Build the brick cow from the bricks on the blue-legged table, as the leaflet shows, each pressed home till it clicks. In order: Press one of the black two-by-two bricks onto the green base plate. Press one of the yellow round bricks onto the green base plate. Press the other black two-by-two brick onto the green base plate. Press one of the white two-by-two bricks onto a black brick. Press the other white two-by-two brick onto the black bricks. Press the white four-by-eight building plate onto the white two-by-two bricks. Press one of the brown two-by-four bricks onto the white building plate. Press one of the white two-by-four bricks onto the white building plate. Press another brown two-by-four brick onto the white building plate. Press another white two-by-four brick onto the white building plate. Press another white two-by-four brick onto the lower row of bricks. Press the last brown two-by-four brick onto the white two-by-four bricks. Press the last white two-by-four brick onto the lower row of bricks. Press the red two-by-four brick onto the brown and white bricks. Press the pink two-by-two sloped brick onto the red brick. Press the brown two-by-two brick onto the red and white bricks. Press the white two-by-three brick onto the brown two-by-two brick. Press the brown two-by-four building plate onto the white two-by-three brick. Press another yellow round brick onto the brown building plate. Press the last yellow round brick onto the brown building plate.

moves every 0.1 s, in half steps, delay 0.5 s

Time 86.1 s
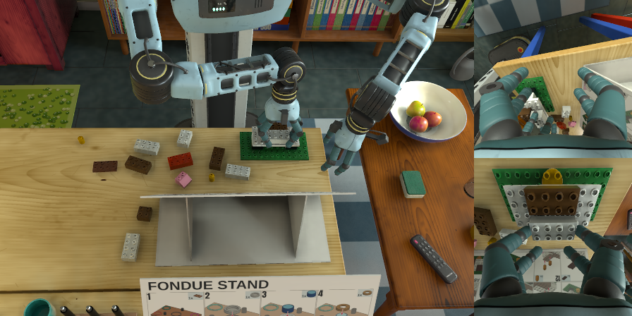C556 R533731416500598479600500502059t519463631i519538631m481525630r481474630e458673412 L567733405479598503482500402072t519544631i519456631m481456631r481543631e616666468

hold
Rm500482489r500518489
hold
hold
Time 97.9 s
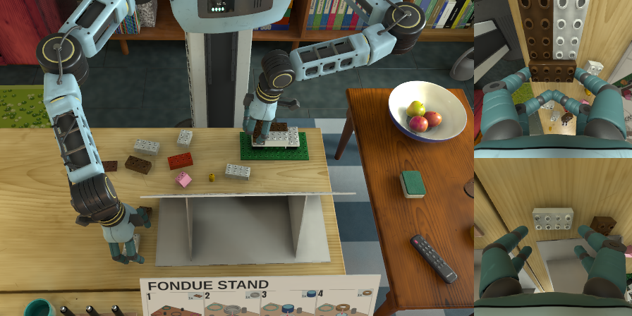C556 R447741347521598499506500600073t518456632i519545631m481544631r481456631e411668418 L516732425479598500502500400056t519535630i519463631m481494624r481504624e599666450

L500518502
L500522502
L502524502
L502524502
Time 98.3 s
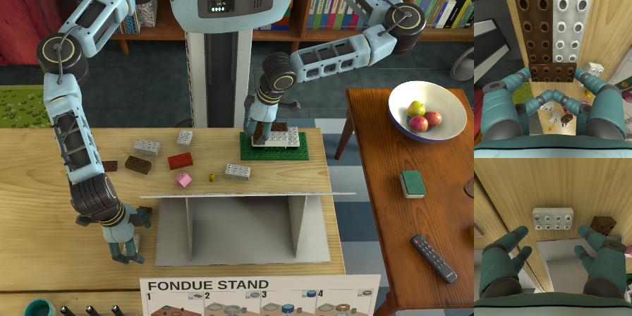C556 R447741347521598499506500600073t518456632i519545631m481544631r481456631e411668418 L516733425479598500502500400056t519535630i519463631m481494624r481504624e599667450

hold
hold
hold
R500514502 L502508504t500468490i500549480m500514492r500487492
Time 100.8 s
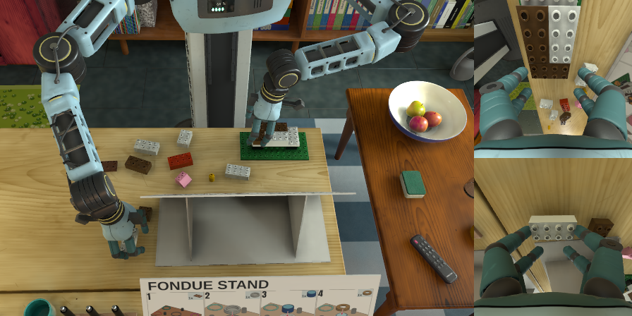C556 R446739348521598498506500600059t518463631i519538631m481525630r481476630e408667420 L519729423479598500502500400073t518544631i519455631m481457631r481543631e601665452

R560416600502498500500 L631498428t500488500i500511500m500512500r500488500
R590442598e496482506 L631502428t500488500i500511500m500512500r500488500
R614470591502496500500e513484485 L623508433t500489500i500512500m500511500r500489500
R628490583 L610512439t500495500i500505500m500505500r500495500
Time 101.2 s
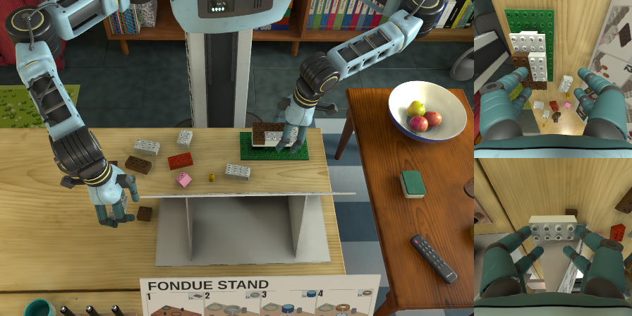C556 R442717359521598498506501600059t518463631i519538631m481524630r481477630e395658429 L538722412478598500502500400073t518544631i519455631m481456631r481544631e610661459

R633508576504496500500 L586520452t500496500i500505500m500504500r500496500
R637516572502496500500 L563524467i500504499m500504499r500496499
R639522572502496498500 L535522480t500494499i500509498m500509498r500491498
R639522570502496498500e579496437 L518516491t500498500i500503500m500503500r500497500
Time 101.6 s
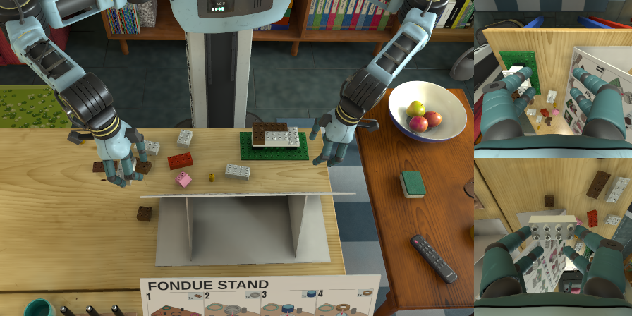C556 R450701375521598497506502600059t518463631i519538631m481524630r481477630e389655435 L560721399478598500502501400055t518535631i519463631m481465631r481535631e613661464

R639524570502496498500e593494436 Lt500501500i500500501m500499500r500501500
R639524568e602494440 L502504502i500498501r500504501
R639526570500496498500 Le498496496
R639524568
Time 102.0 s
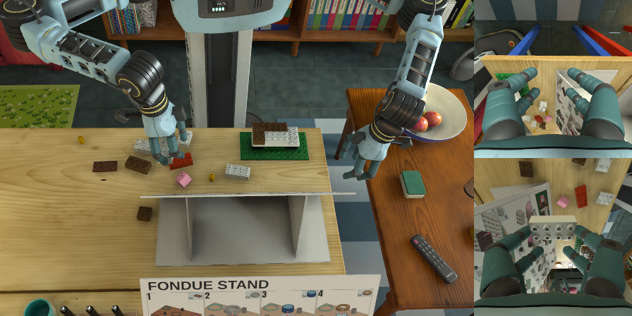C556 R472701388520598498504501600059t518463631i519538631m481524630r481477630e396653429 L577724390478597500502501400042t518529631i519470631m481471631r481529631e613663463

R639524568500496498500 L498498502
R639524570
R639526570
R639526570500498498500
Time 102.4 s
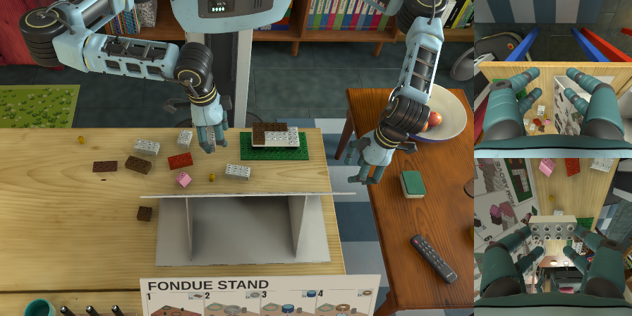C556 R496705399520598499502500600059t518463631i519538631m481524630r481477630e410652418 L579726389478598500502500400039t518527631i519473631m481473631r481527631e612663462

R639526570500496498500
R631532566e635514518
R596554552500498496500
R555578534
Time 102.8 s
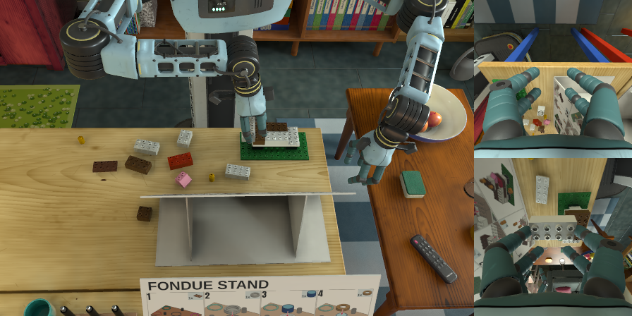C556 R519710410520598500500500600059t518463631i519538631m481524630r481477630e432652410 L579726389479598500502500400039t518528631i519472631m481472631r481528631e612663462

R521582517
R504572508
R500550504
R500530504
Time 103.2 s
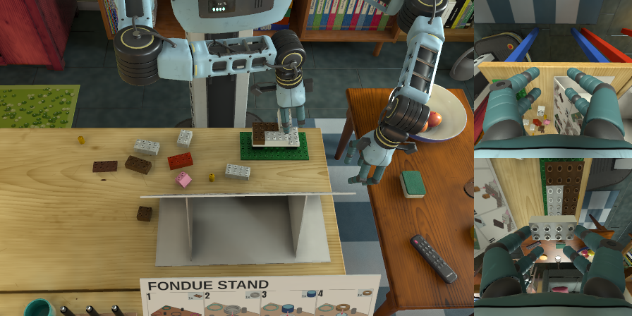C556 R543714421519598500498500600059t518463631i519538631m481524630r481477630e456655410 L579726389479598500502500400039t518528631i519472631m481472631r481528631e612663462

hold
hold
hold
hold
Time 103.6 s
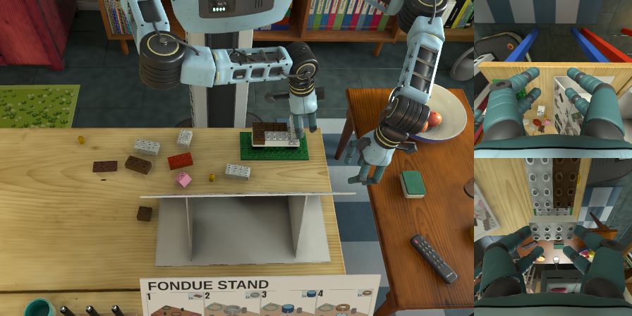C556 R550727425520598501498500600059t518463631i519538631m481524630r481477630e464661412 L579726389479598500502500400039t518528631i519472631m481472631r481528631e612663462

hold
hold
R494498500 L496498500
L494498500
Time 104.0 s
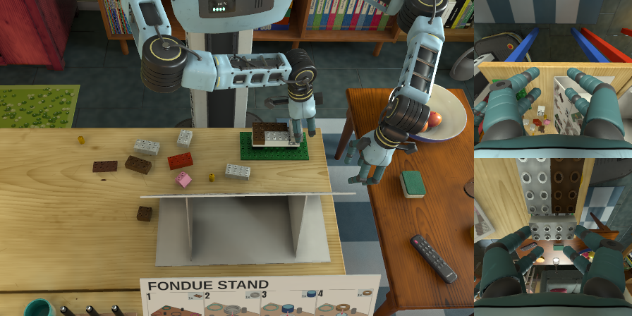C556 R550731426521598500498500600059t518463631i519538631m481524630r481477630e464663413 L579726389478598500502500400039t518528631i519472631m481472631r481528631e612663462

hold
R496500500
L498498502
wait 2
R498500502t500517498i500474495m500488497r500512497
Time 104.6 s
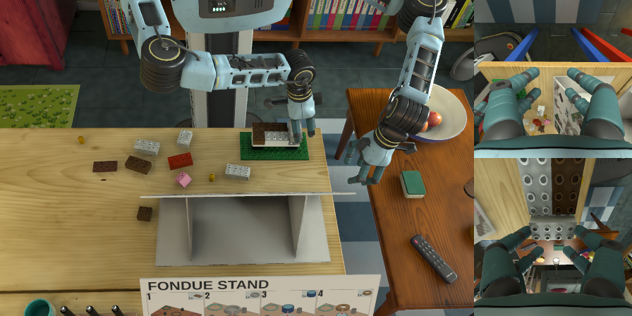C556 R550731426521598500498500600059t518463631i519538631m481524630r481477630e464663413 L579726388478598500502500400039t518528631i519472631m481472631r481528631e612663462

Rt500528493i500458486m500472488r500527488
R498502502t500536488i500448476m500464480r500535480
Rm500473484r500526484
Rt500538487i500445473r500519489
Rm500481489
hold
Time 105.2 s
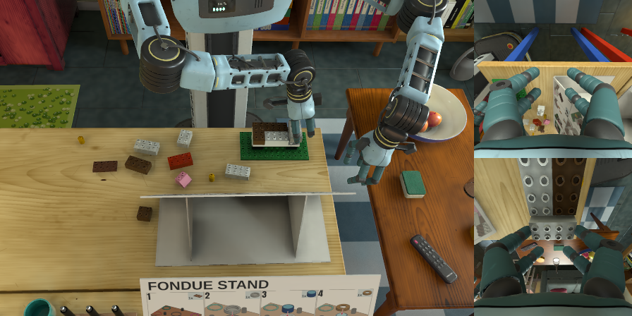C556 R549731425521598500498500600058t518463631i519537631m481523630r481478629e464663412 L579726388478598500502500400039t518528631i519472631m481472631r481528631e612663462

hold
R494500500
R492502500500498500500
R492504500
R494506500
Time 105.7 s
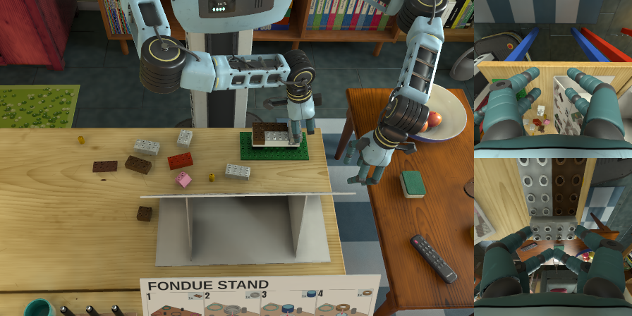C556 R550732425521598500498500600056t518465630i519537631m481506624r481495624e464663413 L579726388478598500502500400039t518528631i519472631m481472631r481528631e612663462

R496506500
R498508500
R498510502
R498514502
R498518502
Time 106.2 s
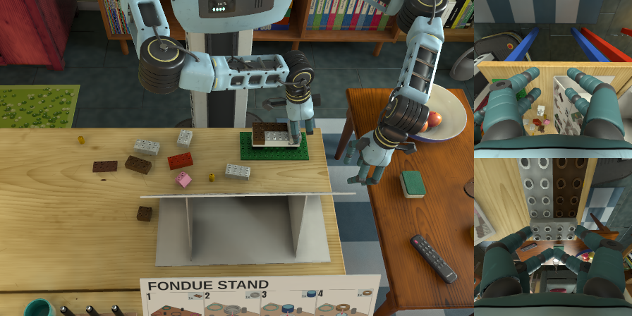C556 R549732425521598501498500600056t518465630i519537631m481505624r481495624e463664412 L579726388478598500502500400039t518528631i519472631m481472631r481528631e612663462

R498522502
R500524502
R500524502
hold
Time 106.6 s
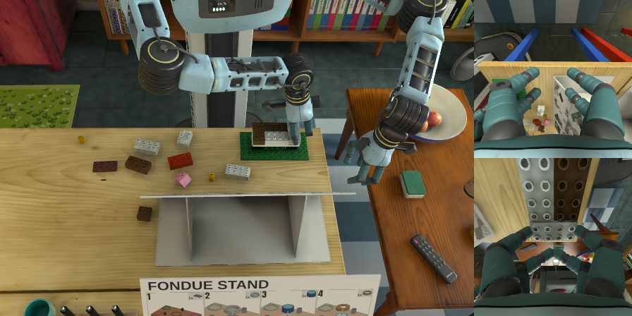C556 R549733425521598501497500600056t518465630i519537631m481505624r481495624e463664412 L579726388478598500502500400039t518528631i519472631m481472631r481528631e612663462

hold
R500520502
hold
hold
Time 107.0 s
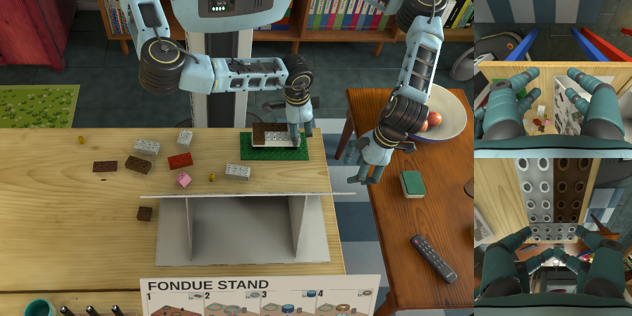C556 R549735425520598500498500600056t518465630i519537631m481505624r481495624e464665413 L579726389479598500502500400039t518528631i519472631m481472631r481528631e612663462

R498510502 L506494504
R498502502t501530492i500456484m500485491r500515491 L514494509
R498500502t500510499i500484498m500495498r500505498 L541502522
R498500502t500499500i500501500m500501500r500499500 L560516537500502498500
R498492504t500497500i500503500m500503500r500497500 L554528548500504496500
R494480502t500495500i500504500m500504500r500495500e492484496 L526536547500506492500
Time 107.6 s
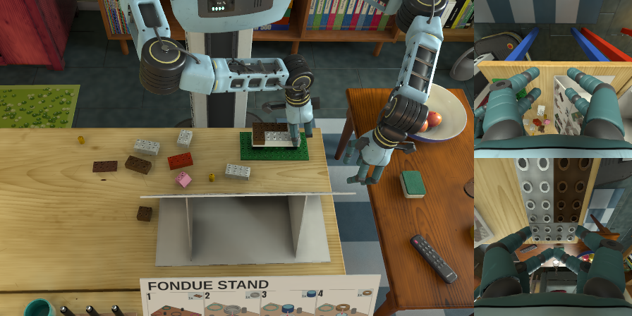C556 R549735425520598501498500600056t518465630i519537631m481505624r481495624e464665413 L578726389479598500502500400039t518528631i519472631m481472631r481528631e612663462

R470460497500504498500t500486500i500513500m500529505r500471506 L470530537500508490500
R439446489500512500500m500531506r500468506 L413520526500508490500
R399452480500532500500t500495500i500506500m500529505r500471505 L377510515500508490500
R373470475500550500500t500504501i500497500m500517502r500483502 L362506510500510490500
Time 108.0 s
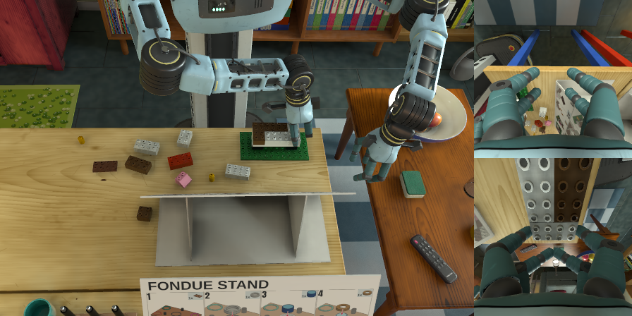C556 R549734425520598501498500600059t518464631i519539631m481507625r481494625e464665413 L584727391479598500502500400039t518528631i519472631m481472631r481528631e615663466

R355488472500568500500i500494500r500491501 L360504508500510490500
R351502472500578502500t500504500m500505500r500495500e366488502 L362502508500510490500e447498436
R349508472500582502500i500497500e367490516 L362502508500508490500
R349514474502584502500e369492526 L362502510500508490500
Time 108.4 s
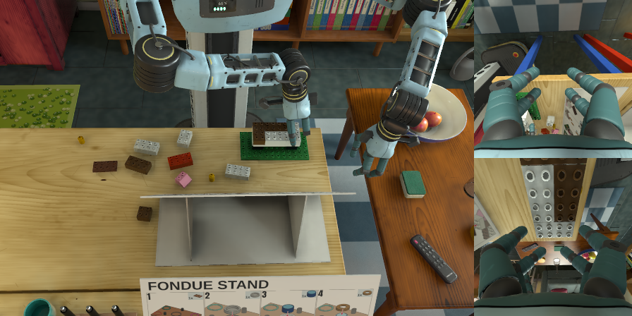C556 R545729425521598500500500600080t518452631i519548631m481526630r481474629e459661411 L583732398483599500498500400039t518528631i519472631m481472631r481528631e617664469

R349514472502584500500e370498540 L362502508500510490500
R349516472500584502500 L362504508498510490500
R349516472500584502500 L364506508498508492500
R351516472500586502500 L366510508498508494500
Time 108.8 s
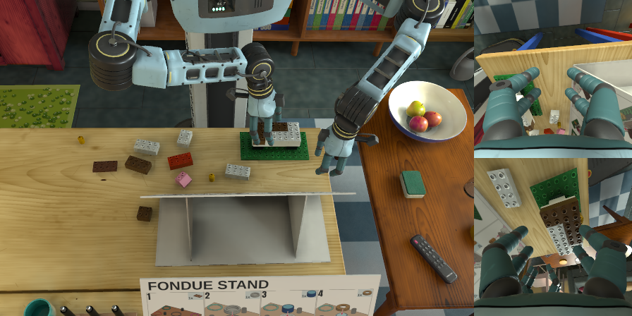C556 R522726419520598492534500594074t518456632i519546631m481542631r481458631e437658409 L560733399490599501492500400039t518528631i519472631m481472631r481528631e610664460

R351518472500586502500 L376516509
R351518472500586502500 L390522509498504498500
R353520472500584502500 L416528508
R355522474500582502500 L442528504
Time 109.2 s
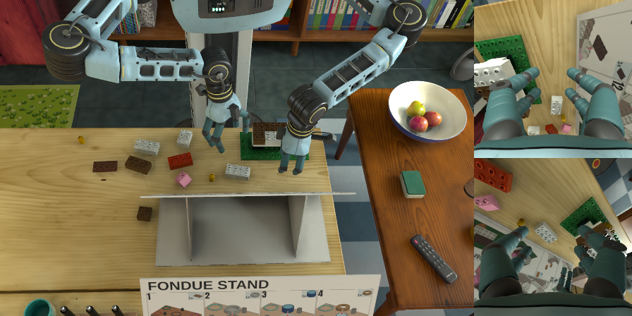C556 R497728414515598484575499567072t518456631i519545631m481544631r481456631e414657415 L536734400496600501487500401039t518528631i519472631m481472631r481528631e596664448

R363526476500576502500 L468522503
R377530477500566502500 L486514503
R403534482500546502500 L496508502
R431532487500526502500
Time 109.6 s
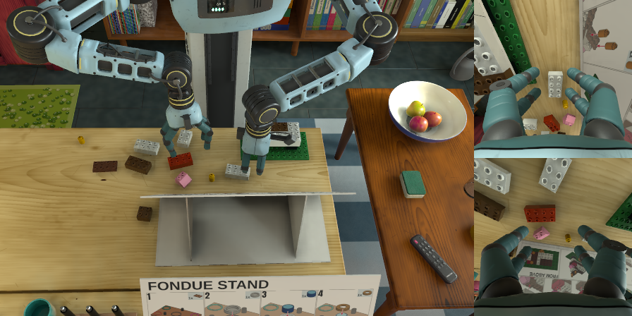C556 R471731409506598479597499523072t518456631i519545631m481544631r481456631e394659430 L514737401500600500483500401039t518528631i519472631m481472631r481528631e579667440

R460524494
R480514497 L502500502
R494508500
R498504502
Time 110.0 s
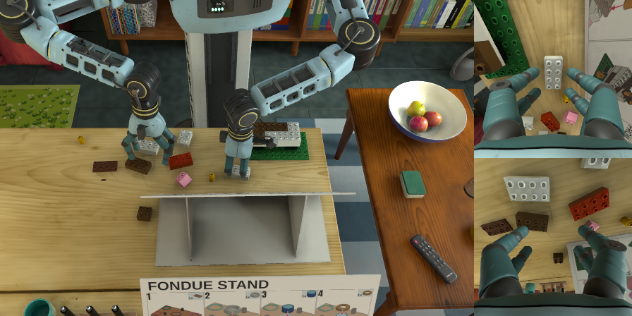C556 R447735404497598480598499478072t518456631i519545631m481544631r481456631e382660446 L506741402500600500483500401039t518528631i519472631m481472631r481528631e572669438

hold
hold
R502500502
hold
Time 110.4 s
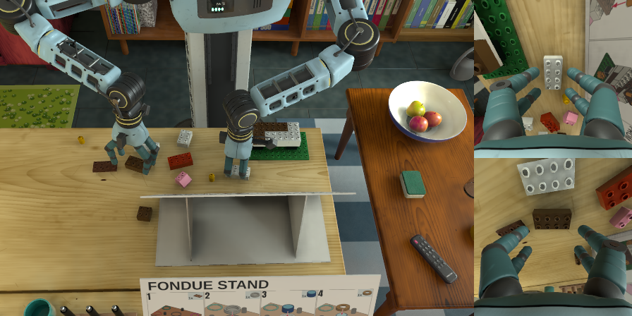C556 R438740402494598480594499467072t518456631i519545631m481544631r481456631e380661451 L506741402500600500483500401039t518528631i519472631m481472631r481528631e572670438

hold
hold
hold
hold
R504498504 L504500502
